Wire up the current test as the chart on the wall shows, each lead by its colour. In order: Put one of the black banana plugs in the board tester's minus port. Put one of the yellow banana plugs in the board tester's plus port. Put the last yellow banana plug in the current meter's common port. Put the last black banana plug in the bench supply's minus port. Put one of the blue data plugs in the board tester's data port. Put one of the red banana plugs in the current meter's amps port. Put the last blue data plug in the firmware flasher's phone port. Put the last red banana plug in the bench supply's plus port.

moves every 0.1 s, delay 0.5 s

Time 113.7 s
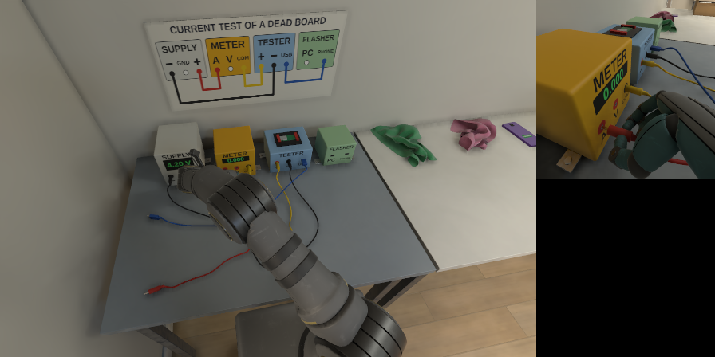C549 R466664395476576561597516518001t515529590i515547591m506538553e492584308

R499498511
R499499510t504522486
hold
hold
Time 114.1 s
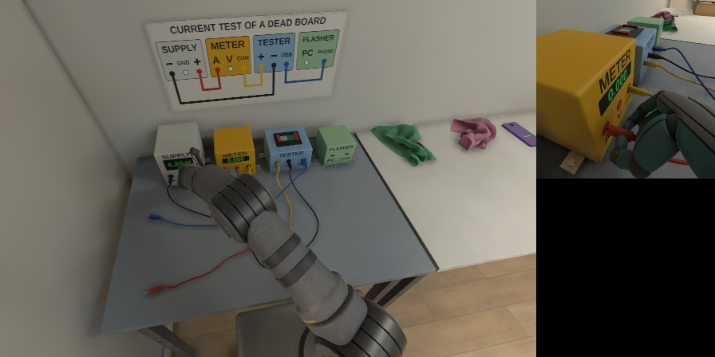C549 R466664397476576561597516518001t514529590i515547591m506538552e492585309

hold
R500498505
R501498503
R501498501
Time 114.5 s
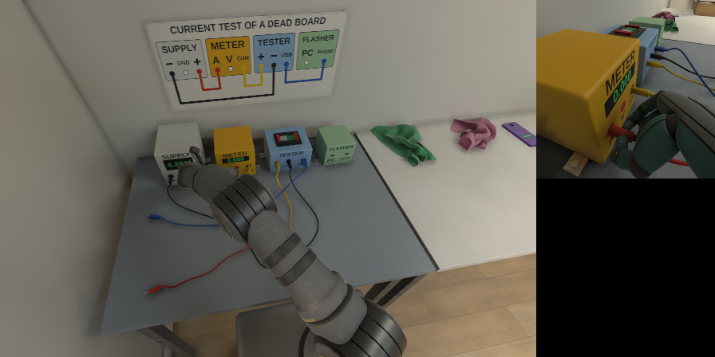C549 R465664398476576561597516518001t514529590i515548592m506538552e492586310

R501498499
hold
R501498499
hold
hold
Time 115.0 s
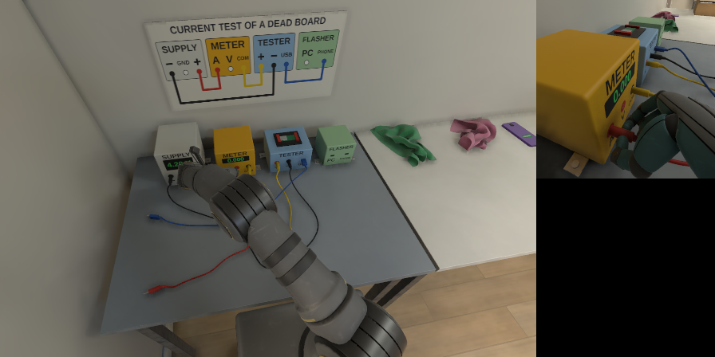C549 R465664398476576561597516518001t513530590i515548592m506538552e492586309

hold
Rt502512494i503488493
Rt499500500i500499500
Rt500499500i500501500
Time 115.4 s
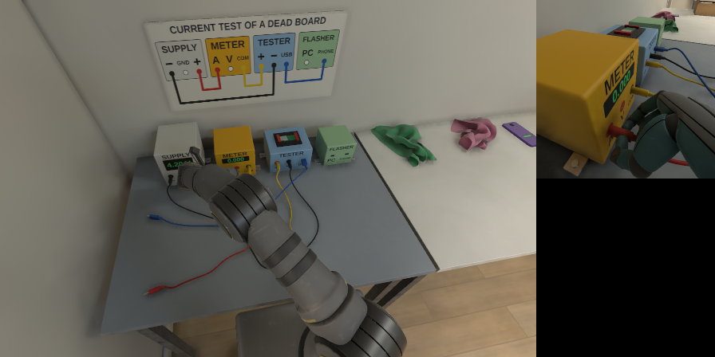C549 R466664397476576561597516518001t514530590i515548592m506538552e492585308

R501499501t500498500i500501500
Rt500498499i500501499
Rt500498499i500502499
Rt500492500i499508499m500499504
Rt500494501m500499505
Rt500497500i499505500
Rt501500500m500500505
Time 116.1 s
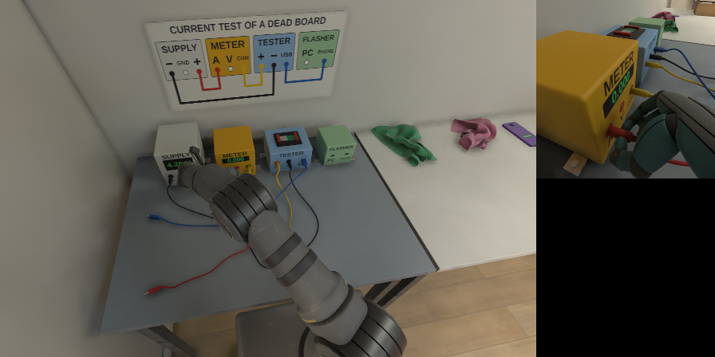C549 R466664397476576561597516518004t514527591i515550592m506538552e492585308

Rm500500505
R501499500
hold
Rm499500502
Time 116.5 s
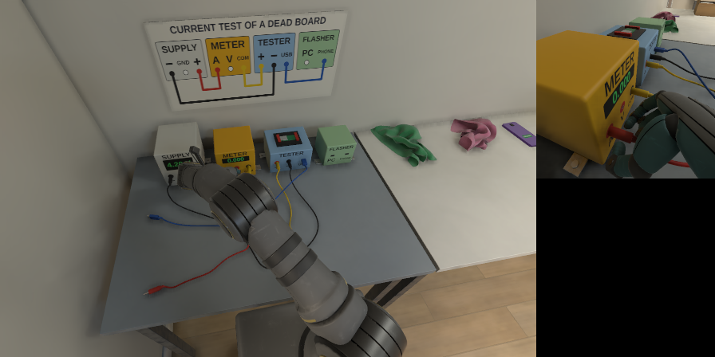C549 R466664397476576561597516518013t514521591i514557592m506537557e492585309

R502496500m499499502
R503490499
R505483494
R507475485e504475485
R508471478m500500499e505469479
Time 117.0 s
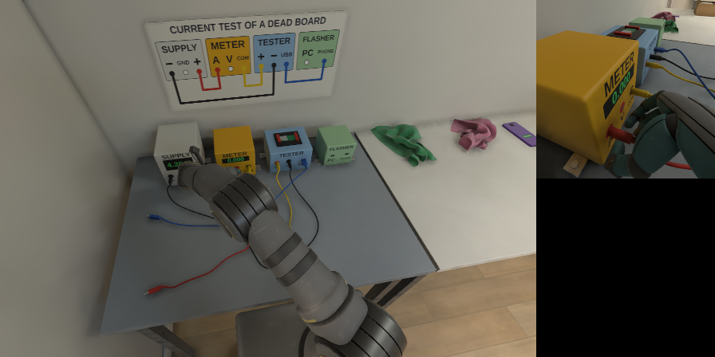C549 R466663397476576561597516518013t514522591i514557592m506537561e492585309

R508471474
R507478478
R505487486
hold
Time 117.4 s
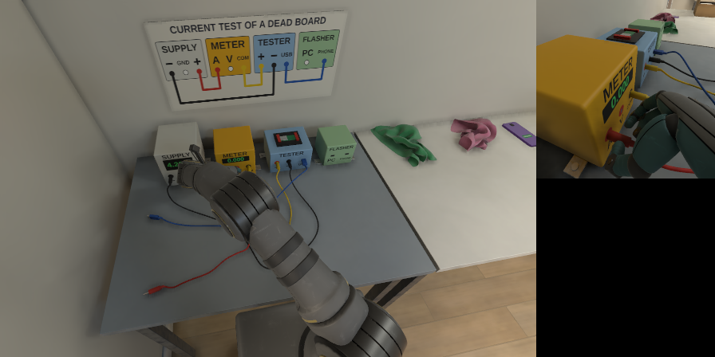C549 R466660396476576561597516518012t514522591i514557592m505536563e493580306

hold
hold
hold
R495496497501494500500t500501500i500499500
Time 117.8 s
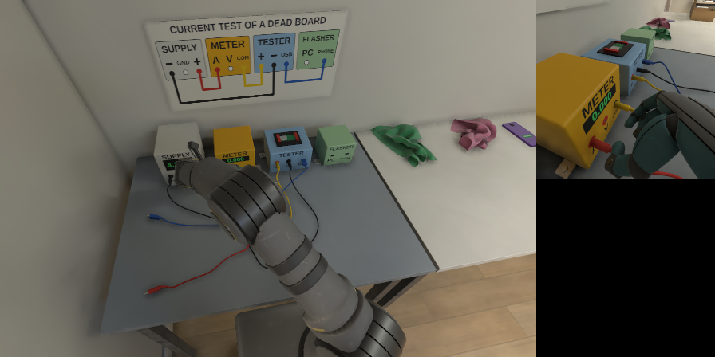C549 R468652389476575561597516519012t514522591i514557592m505536562e495573301

R489493492503487499500
R478492485506477499500
R469495479508469499500
R459501472510464499500
R451507467510461500500
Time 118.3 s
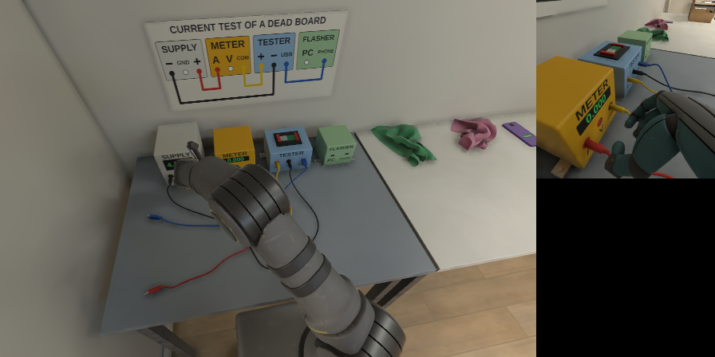C549 R469651388476576561597516519012t514522591i514557592m505536562e495571300

R446512463510460501500
R444517462509459502500
R447521463508460503500
R450524466507460504500
